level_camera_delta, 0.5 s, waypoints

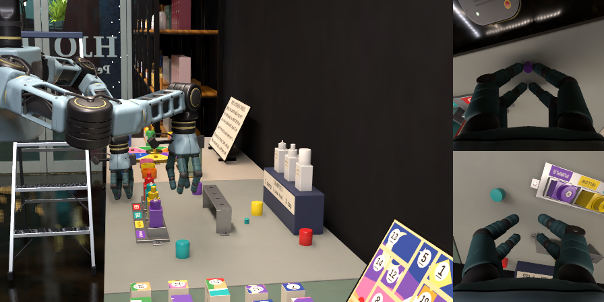R -100 373 1472, 0 100 0, -43 0 90, 28, tips 18 -22 131, 19 22 131, -19 22 131, -19 -22 131. L -317 505 1879, 8 100 0, 5 0 100, 14, tips 19 14 131, 19 -16 131, -19 -10 131, -19 8 131. Base. Camera 523, 0 19 98, 100 -2 0

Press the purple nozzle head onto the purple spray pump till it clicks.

R500500500500500500501t500499499i500500500m500500500r500500500 L500500500500500500496t500499500i500501500m500503501r500496501 B500500500
